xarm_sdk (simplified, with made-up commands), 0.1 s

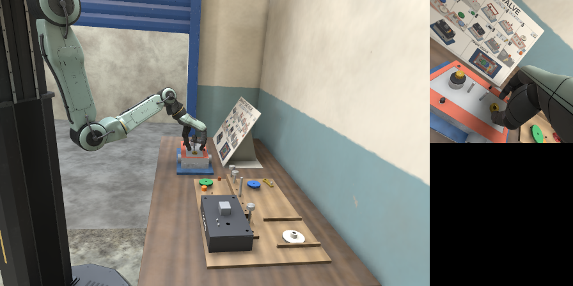R 403 400 897, 3 2 -100, 93 36 4, 18, tips 20 30 149, 20 83 150, 8 51 88, -13 48 80. Base. Camera 748 -782 1343, -20 92 -32, 97 23 7
arm.set_servo_cartesian([403.4, 400.2, 897.3, 177.8, -0.2, 111.0])
arm.set_gripper_position(136)
arm.move_thumb(19.6, 29.6, 148.6)
arm.move_index(20.2, 82.8, 149.9)
arm.move_middle(7.9, 51.5, 88.0)
arm.move_ring(-13.5, 48.1, 79.6)
base.move(0.0, 0.0, 0.0)

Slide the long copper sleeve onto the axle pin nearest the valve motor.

arm.set_servo_cartesian([417.0, 376.0, 917.1, 177.8, -0.1, 105.9])
arm.set_gripper_position(134)
arm.move_thumb(19.4, 29.8, 148.6)
arm.move_index(19.9, 82.3, 149.7)
arm.move_middle(8.2, 52.3, 89.8)
arm.move_ring(-13.5, 48.7, 79.3)
